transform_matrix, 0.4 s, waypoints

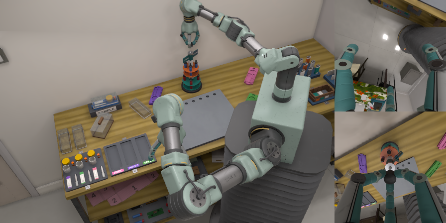R 558 -524 320, 0 0 -100, -97 26 0, 22, tips 0 -19 146, 16 9 146, -17 9 146. L 337 302 464, 0 0 -100, 0 -100 0, 142, tips 0 82 147, 71 -41 147, -71 -41 147. Base. Camera 30 933 1429, 30 -61 -73, -93 -36 -8
right matrix: -0.257 -0.966 -0.003 0.558 -0.966 0.257 0.005 -0.524 -0.004 0.004 -1.000 0.320; gripper: 0.022; thumb: 0.000 -0.019 0.146; index: 0.016 0.009 0.146; middle: -0.017 0.009 0.146
left matrix: 1.000 0.000 -0.001 0.337 0.000 -1.000 -0.001 0.302 -0.001 0.001 -1.000 0.464; gripper: 0.142; thumb: 0.000 0.082 0.147; index: 0.071 -0.041 0.147; middle: -0.071 -0.041 0.147
base: 0.000 0.000 0.000

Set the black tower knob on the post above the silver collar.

right matrix: -0.256 -0.967 -0.002 0.559 -0.967 0.256 0.001 -0.522 0.000 0.002 -1.000 0.304; gripper: 0.007; thumb: 0.000 -0.007 0.141; index: 0.002 0.001 0.138; middle: -0.001 0.001 0.138
left matrix: 1.000 0.000 -0.002 0.338 0.000 -1.000 -0.003 0.302 -0.002 0.003 -1.000 0.464
